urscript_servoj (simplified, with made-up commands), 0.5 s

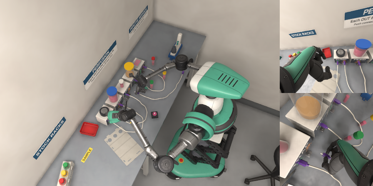R joints 88 14 -85 74 66 -93 157, 585 0 33, 21 45 -87, -1 -89 -46, 2, tips 18 34 106, 19 58 108, 6 45 63, -10 43 56, -22 42 51. L joints 85 77 -53 107 75 -76 61, 552 342 261, 15 -33 -93, -91 -42 0, 16, tips 17 -25 107, 17 -69 108, 6 -44 74, -10 -40 66, -21 -39 60. Torso joints 215. Base. Camera 53 883 1594, 28 -48 -83, -89 -46 -3
right: servoj([1.5428, 0.2436, -1.4890, 1.2964, 1.1590, -1.6246, 2.7325])
right: rq_move(248)
right: set_thumb([0.018, 0.034, 0.106])
right: set_index([0.019, 0.058, 0.108])
right: set_middle([0.006, 0.045, 0.063])
right: set_ring([-0.010, 0.043, 0.056])
right: set_little([-0.022, 0.042, 0.051])
left: servoj([1.4913, 1.3442, -0.9331, 1.8705, 1.3015, -1.3189, 1.0586])
left: rq_move(213)
left: set_thumb([0.017, -0.025, 0.107])
left: set_index([0.017, -0.069, 0.108])
left: set_middle([0.006, -0.044, 0.074])
left: set_ring([-0.010, -0.040, 0.066])
left: set_little([-0.021, -0.039, 0.060])
set_torso([0.215])
set_base([0.000, 0.000, 0.0000])

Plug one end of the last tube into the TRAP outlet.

right: servoj([1.5535, 0.1575, -1.4739, 1.0814, 1.1545, -1.5934, 2.6187])
right: rq_move(255)
right: set_thumb([0.018, 0.041, 0.103])
right: set_index([0.020, 0.049, 0.103])
right: set_middle([0.006, 0.044, 0.063])
right: set_little([-0.021, 0.042, 0.051])
left: rq_move(212)
left: set_little([-0.021, -0.039, 0.059])
set_base([0.000, 0.000, 0.0003])
